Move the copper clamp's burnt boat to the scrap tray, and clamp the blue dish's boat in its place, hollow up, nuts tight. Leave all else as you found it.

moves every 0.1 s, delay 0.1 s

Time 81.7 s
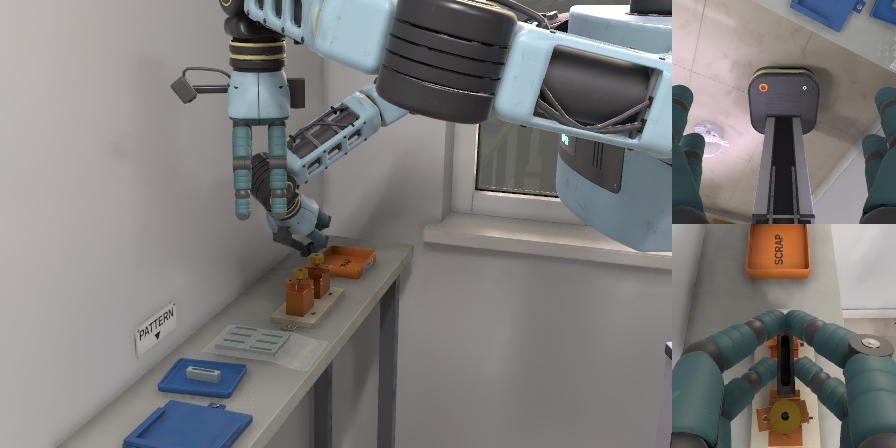C518 R487618612526564572594500466000t519494631i519507631m481514631r481489631e534548602 L476562483500600500493500600112t519566631i519434631m481434631r481566631e518517419

R511499530500487500500
R514499540500483500500
R518499550500479500500
R520498557500475500500
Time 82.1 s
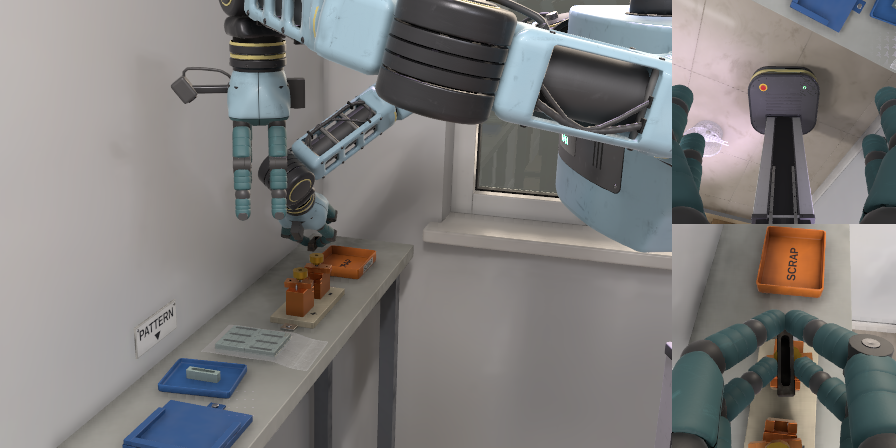C518 R491618626512565575599499485000t519494631i519507631m481514631r481489631e544544609 L476562483500600500493500600112t519566631i519434631m481434631r481566631e518517419

R522498561500473500500
R522499561501473500500
R521501558501474500500
R519504554501476501500
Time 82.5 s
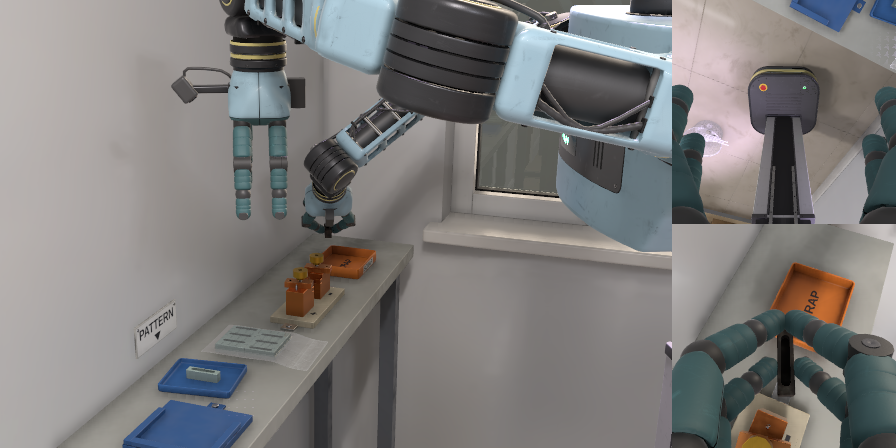C518 R496619643492564576599499511000t519494631i519507631m481514631r481489631e561538616 L476562483500600500493500600112t519566631i519434631m481434631r481566631e518517419

R517510548500479500500
R515515541500482500500
R513519533500485500500
R511520527500487500500
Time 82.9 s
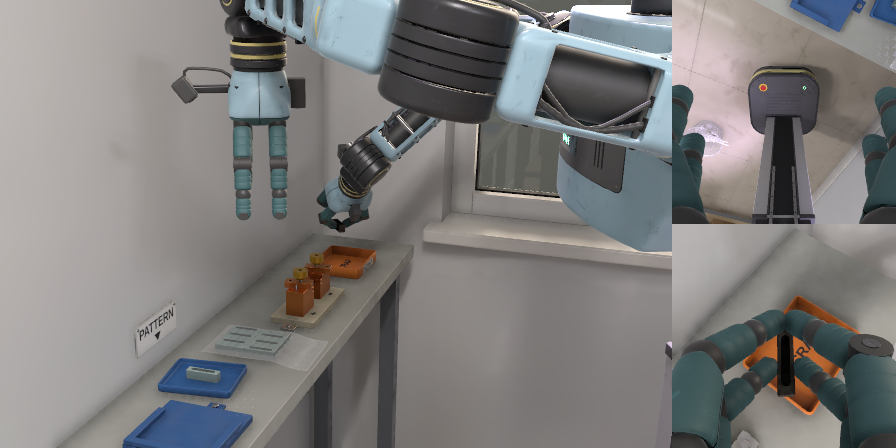C518 R501624658475564572594499533000t519494631i519507631m481514631r481489631e570535618 L476562483500600500493500600112t519566631i519434631m481434631r481566631e518517419

R509518521500490501500
R507515517500492501500
R505510510
hold
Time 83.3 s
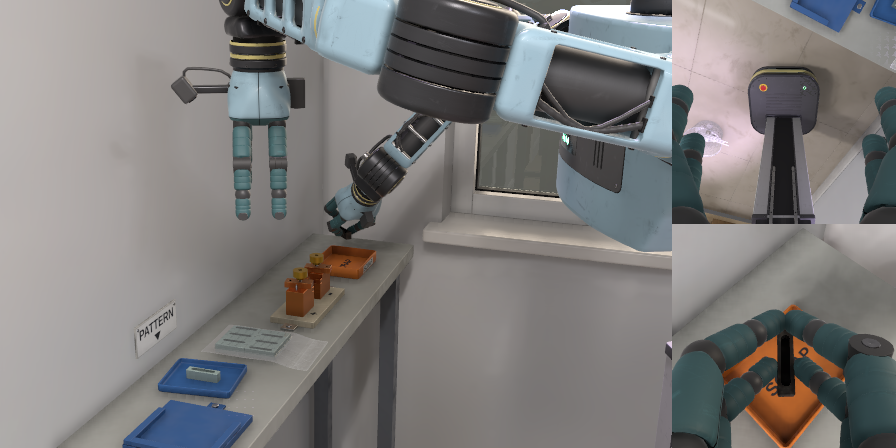C518 R503628663469564570591500541000t519494631i519507631m481514631r481489631e571535618 L476562483500600500493500600112t519566631i519434631m481434631r481566631e518517419

hold
hold
hold
R501509499
R502519498
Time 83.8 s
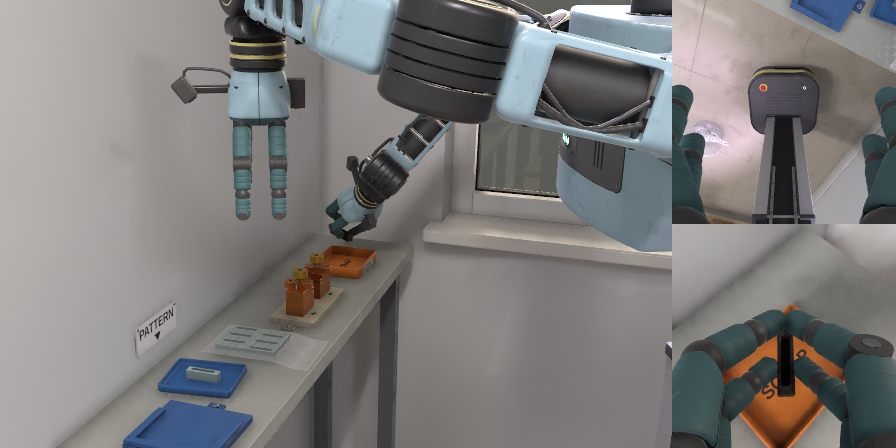C518 R503630664469564570591500541000t519494631i519507631m481514631r481489631e570536618 L476562483500600500493500600112t519566631i519434631m481434631r481566631e518517419

R502526497
R502527497
R502524497
R502520498
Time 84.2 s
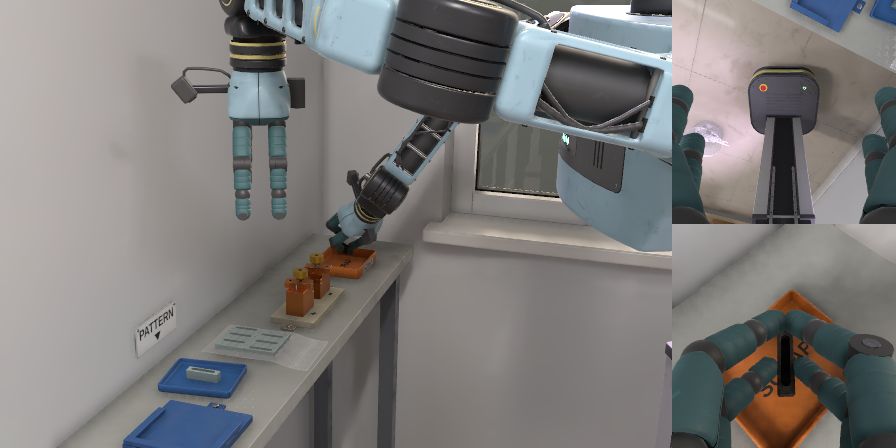C518 R503639663468564570591500541000t519494631i519507631m481514631r481489631e565540617 L476562483500600500493500600112t519566631i519434631m481434631r481566631e518517419

R501515498
R501511499
R501507499t500498499i500500499m500498499r500502499
R501504499t500491500i500507500m500503500r500496500
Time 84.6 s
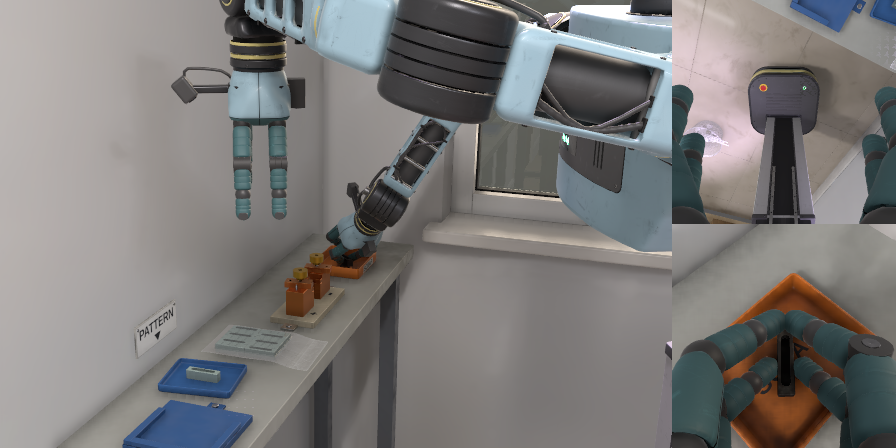C518 R503643663468564570591500541000t519493630i519508631m481514631r481488631e562543616 L476562483500600500493500600112t519566631i519434631m481434631r481566631e518517419

Rt500487500i500512500m500506500r500492500
Rt500489501i500511501m500506500r500492500
hold
Rm500502500
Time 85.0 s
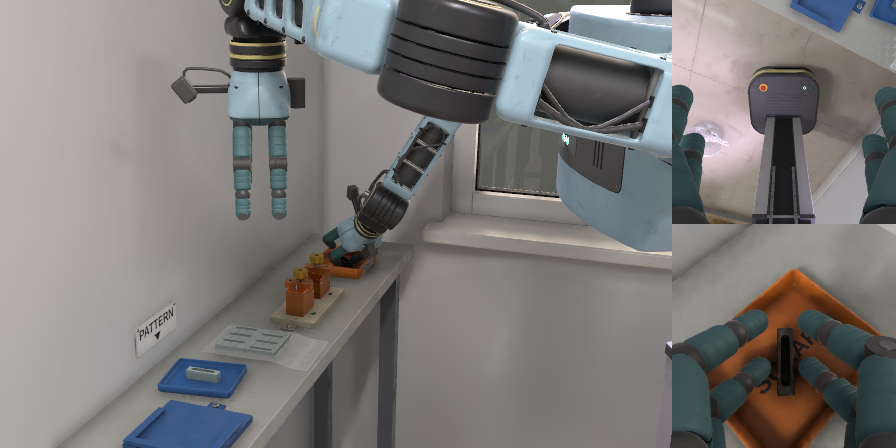C518 R503643663469564570591500541023t519480631i519520631m481520631r481480631e561543616 L476562483500600500493500600112t519566631i519434631m481434631r481566631e518517419

Ri500502500r500499500
hold
R501495499
R501489499
R501479499
R501468500
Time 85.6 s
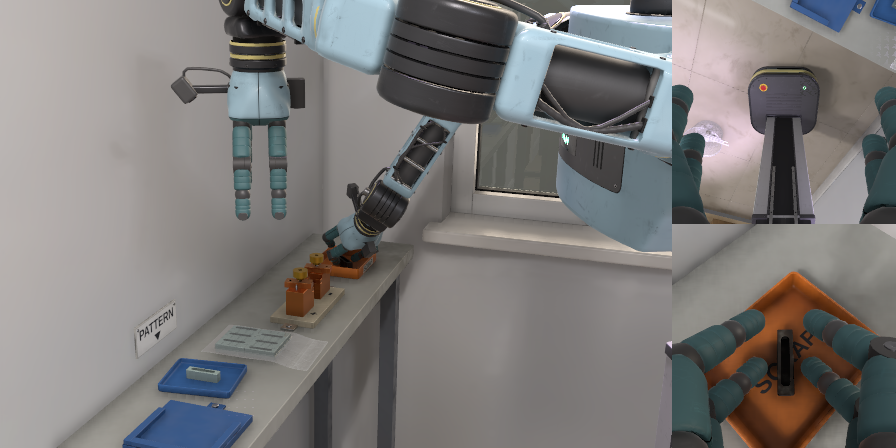C518 R503640663469564570591500541023t519480631i519520631m481520631r481480631e563542616 L476562483500600500493500600112t519566631i519434631m481434631r481566631e518517419

R501457500
R501447500e534477505
R497446491500498500500e534480504
R491454475500495500500e528486503
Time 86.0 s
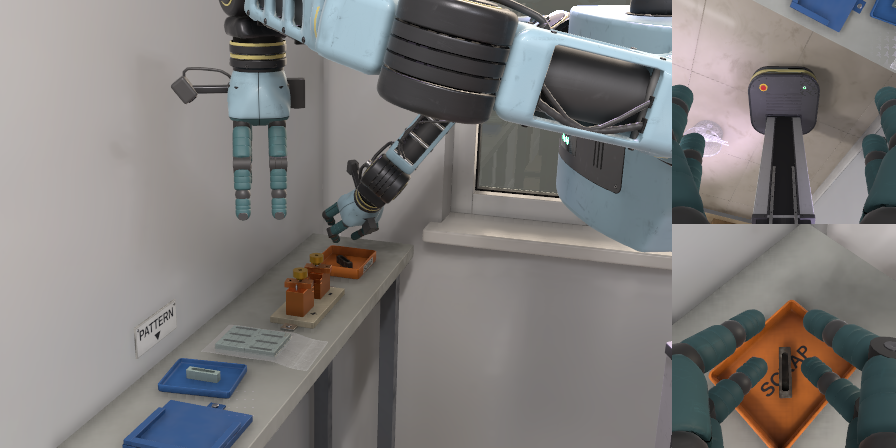C518 R503626663469564570591500541023t519480631i519520631m481520631r481480631e573535618 L476562483500600500493500600112t519566631i519434631m481434631r481566631e518517419

R483467457500492500500
R476482443500489500500
R472491435500488500500
R471497432500487500500
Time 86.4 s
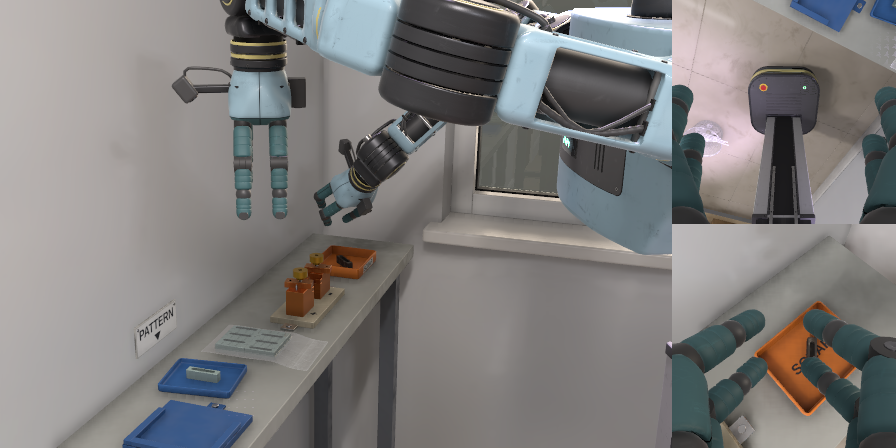C518 R495618645461565566586499552023t519480631i519520631m481520631r481480631e575533618 L476562483500600500493500600112t519566631i519434631m481434631r481566631e518518419

R471499431500486500500
R472499431500486500500
R472499430500486501500
R471499430500487501500
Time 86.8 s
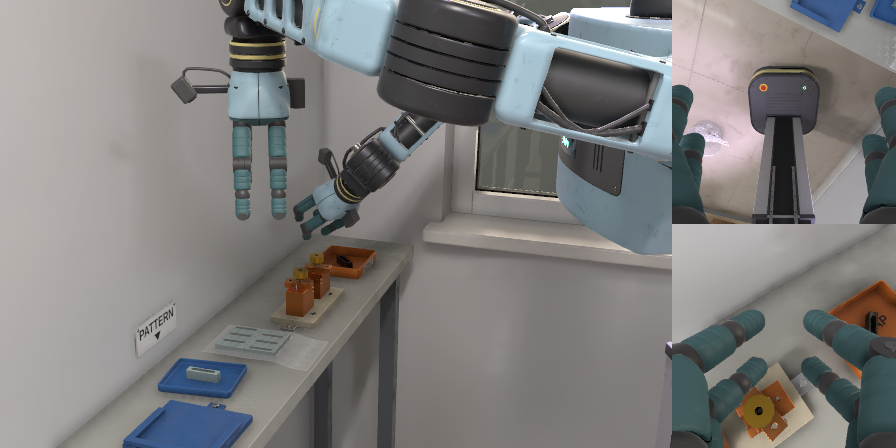C518 R486618626453564560578499562023t519480631i519520631m481520631r481480631e569536618 L476562483500600500493500600112t519566631i519434631m481434631r481566631e518517419

R472499430500487501500e465513493
R471499431500487500500e462512490
R471499431500486500500e460512487
R471499431500486500500e459514484
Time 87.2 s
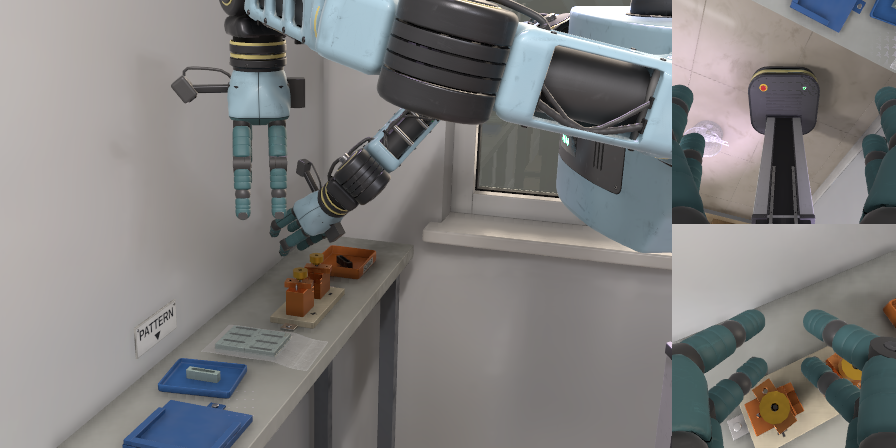C518 R475618602443564552567499574023t519480631i519520631m481520631r481480631e557541615 L476562483500600500493500600112t519566631i519434631m481434631r481566631e518517419

R472499430500486500500e459513482
R472499431499487500500
R472499431499487500500
R471499431499486500500
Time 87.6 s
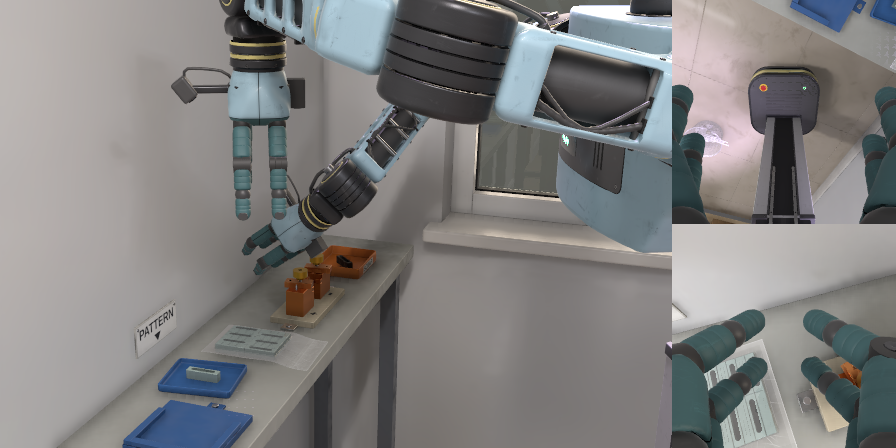C518 R465618580437565543556500583023t519480631i519520631m481520631r481480631e544545609 L476562483500600500493500600112t519566631i519434631m481434631r481566631e518517419

R472498431500486501500
R473499431500486501500
R474499434500487501500
R475499437499488500500
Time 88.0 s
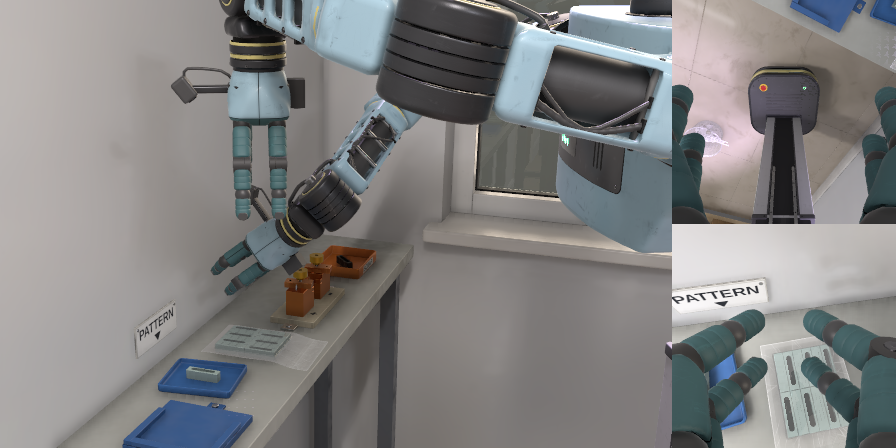C518 R455618559431564533543500590023t519480631i519520631m481520631r481480631e532549600 L476562483500600500493500600112t519566631i519434631m481434631r481566631e518517419

R478501444499489500500
R481507451499490500500
R487516463500493500500
R493525478
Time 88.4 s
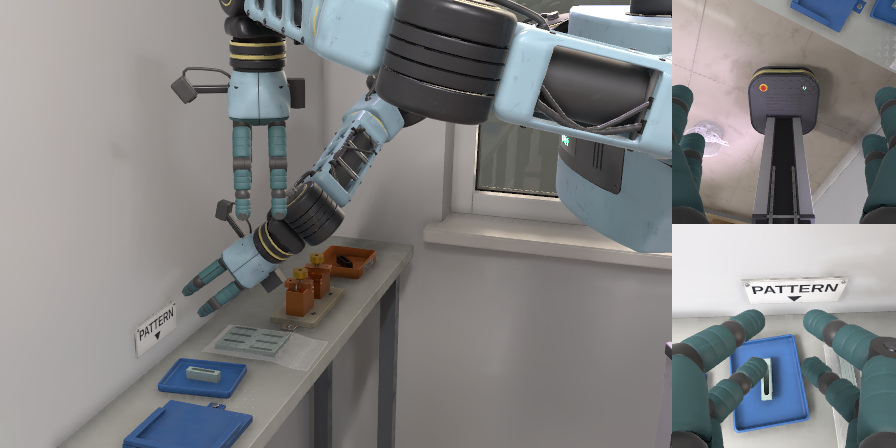C518 R449620545428565527535500594024t519480631i519520631m481520631r481480631e524552590 L476562483500600500493500600112t519566631i519434631m481434631r481566631e518517419

R497530489
R500530497
R501524499
hold
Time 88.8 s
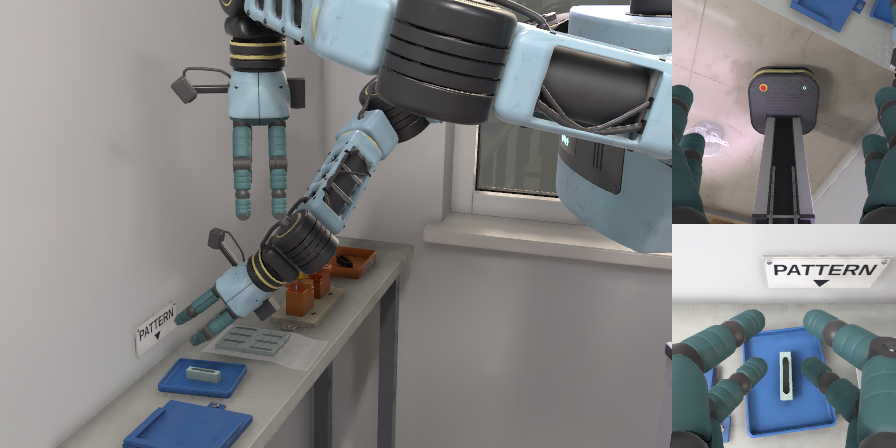C518 R448630543428564526533500594024t519480631i519520631m481520631r481480631e522557586 L476562483500600500493500600112t519566631i519434631m481434631r481566631e518517419

hold
hold
hold
hold
R502510500500499500500
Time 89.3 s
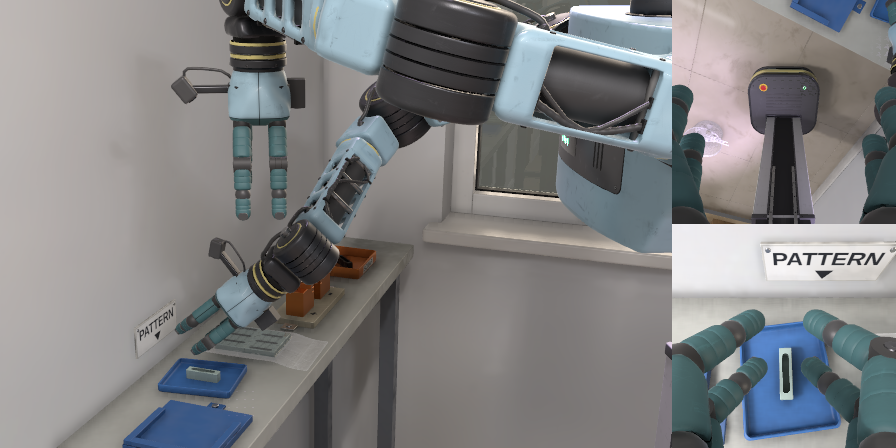C518 R448631543428564525533500594024t519480631i519520631m481520631r481480631e522558585 L476562483500600500493500600112t519566631i519434631m481434631r481566631e518517419

R502520499500498500500
R503527499
R503526499
R502521499500499501500
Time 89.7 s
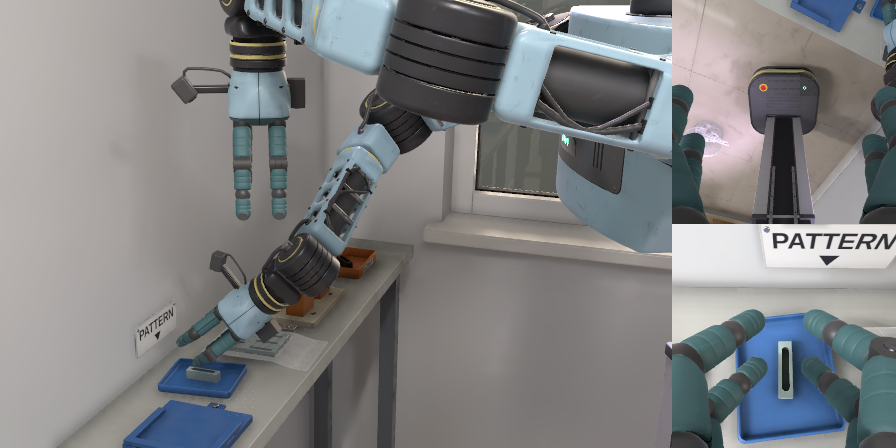C518 R448638542428565524532500595024t519480631i519520631m481520631r481480631e523561583 L476562483500600500493500600112t519566631i519434631m481434631r481566631e518517419

R502517500t500506500i500494500m500495500r500505500
R501511499
Rt500506500r500505500
R501503500t500506500i500494500m500495500r500505500
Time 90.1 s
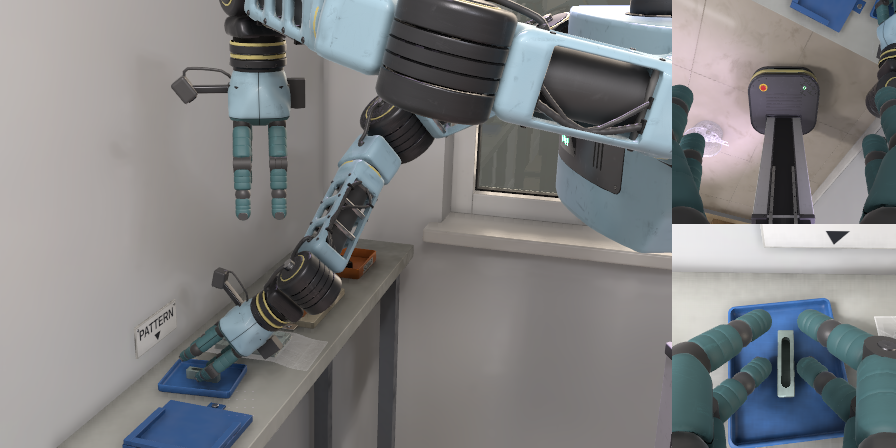C518 R448643542427564524531500595013t519486631i519515631m481516631r481484631e523563581 L476562483500600500493500600112t519566631i519434631m481434631r481566631e518517419

Rt500506500i500494500m500495500r500505500
Rt500506500i500494500m500495500r500505500
Rt500506500i500494500m500501500r500501500
Ri500494500m500501500
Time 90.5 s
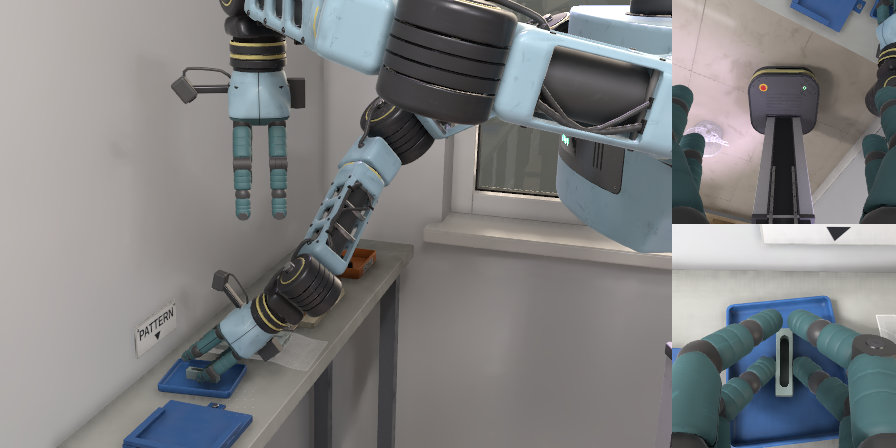C518 R448643542427564524531500595000t519494632i519508632m481514631r481487632e523563581 L476562483500600500493500600112t519566631i519434631m481434631r481566631e518517419

Rt500502498i500497498m500495498r500505498
Rt500506496i500490494m500487495r500513495
Rt500503498i500496497m500493498r500507498
Rt500502499
hold
R501498499r500506498
R501496499
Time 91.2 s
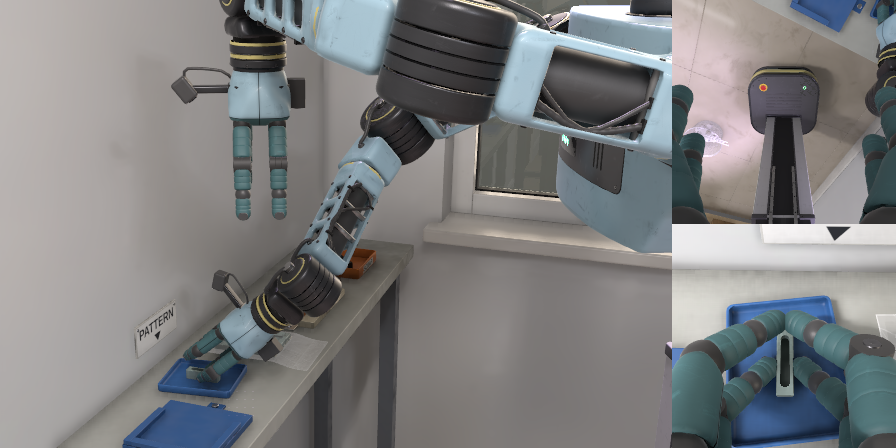C518 R448643542427564524531500595000t519494631i519507630m481513631r481488631e523563581 L476562483500600500493500600112t519566631i519434631m481434631r481566631e518517419

R501492499
R501488500
R501482500
R501477500
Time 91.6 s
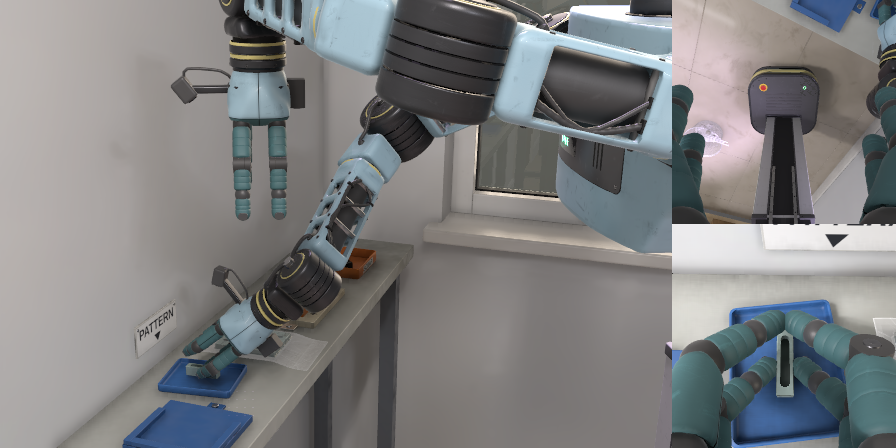C518 R448640542427564524531500595000t519494631i519507630m481513631r481488631e523562583 L476562483500600500493500600112t519566631i519434631m481434631r481566631e518517419

R501472499
R501469499i500497499
R501473499
R501482500
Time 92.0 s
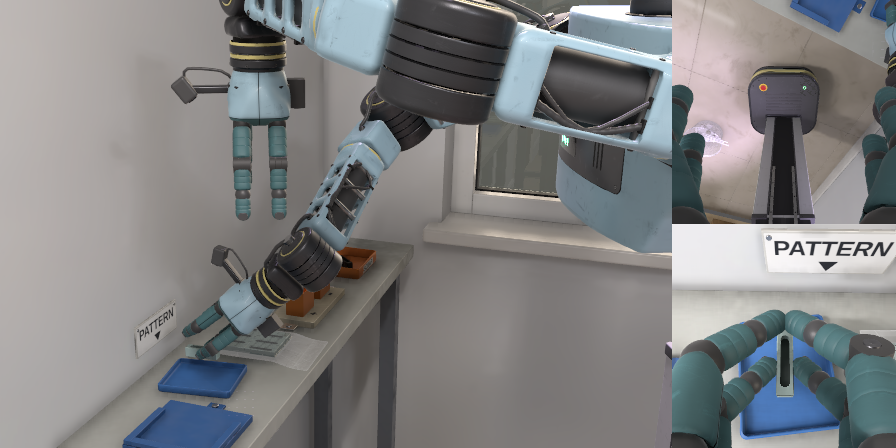C518 R448632542427564524531500595000t519494631i519508631m481513631r481488631e523558586 L476562483500600500493500600112t519566631i519434631m481434631r481566631e518517419

hold
R501496500
hold
hold
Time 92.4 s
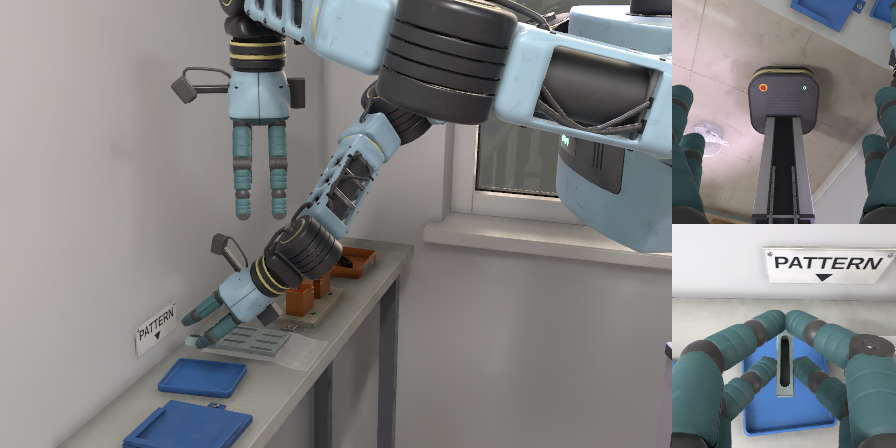C518 R448630543427564524531500595000t519494631i519508631m481513631r481488631e523557587 L476562483500600500493500600112t519566631i519434631m481434631r481566631e518517419

hold
R504493505500504500500
R507487510500508500500
R511478518500513500500e500488507
R514473525500517500500e502487510
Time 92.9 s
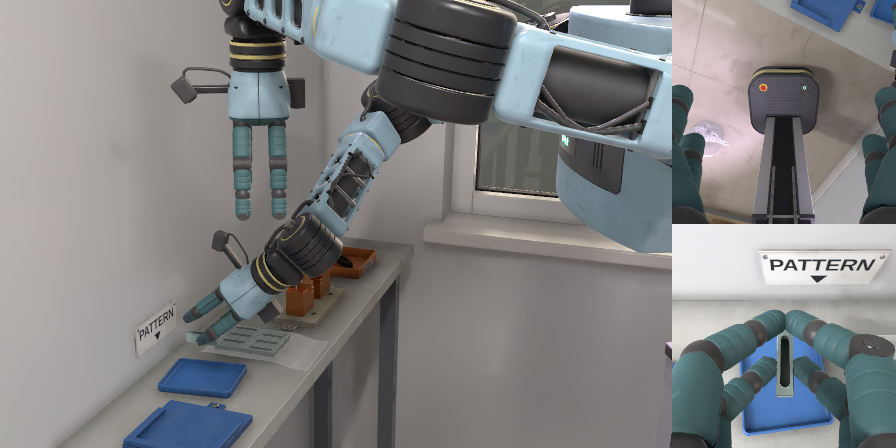C518 R449627545428564527536500593000t519494630i519508631m481513631r481488631e524555588 L476562483500600500493500600112t519566631i519434631m481434631r481566631e518517419

R518473532501522500500
R521477538501526500500
R523485542501529500500
R524491544501530500500
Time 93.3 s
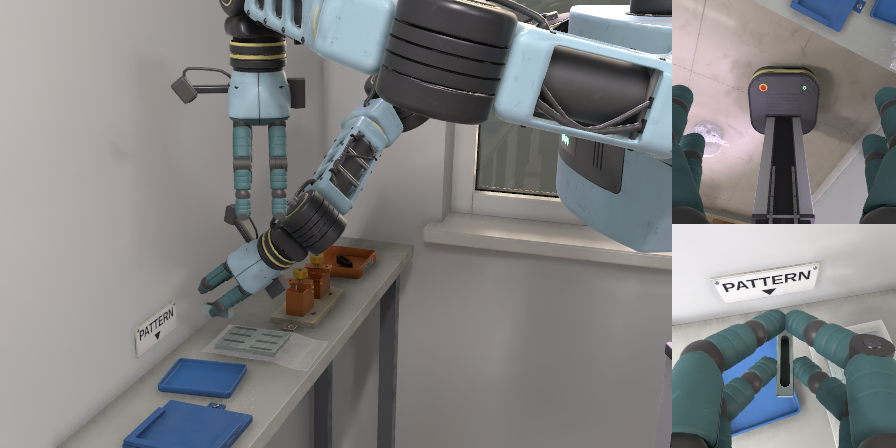C518 R456619557438564545559500581000t519494630i519508631m481513631r481488631e525552592 L476562483500600500493500600112t519566631i519434631m481434631r481566631e518517419

R524496544501531500500
R524498544501531500500
R524499544501531500500
R524499545501530500500
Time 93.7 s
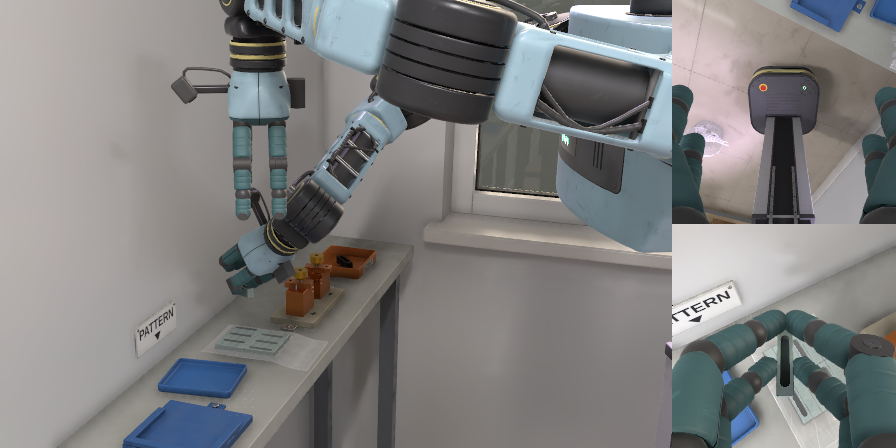C518 R464618571456564563582500557000t519494630i519508631m481513631r481488631e528553594 L476562483500600500493500600112t519566631i519434631m481434631r481566631e518517419

R524499544501530501500
R524499544501530500500
R524499544501531500500
R524499544501530500500
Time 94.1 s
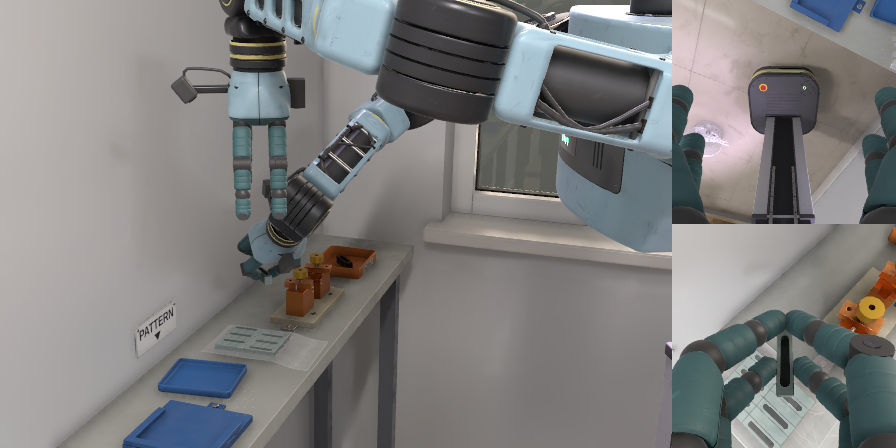C518 R471618584475564573595500532000t519494630i519508631m481513631r481488631e530553597 L476562483500600500493500600112t519566631i519434631m481434631r481566631e518517419

R523499544501530500500
R523499543501529500500
R522499541501528500500
R521499539501526500500
